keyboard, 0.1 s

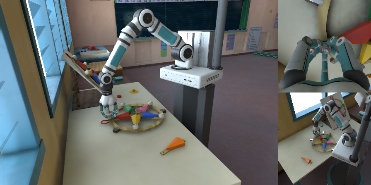R -209 558 1021, 1 100 0, 59 0 -81, 25, tips 0 -20 146, 21 -6 146, 12 18 146, -11 16 146, -18 -6 145. Base. Camera 610, -2 37 93, 100 5 0

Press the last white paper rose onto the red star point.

> a1 f2 w1 x15
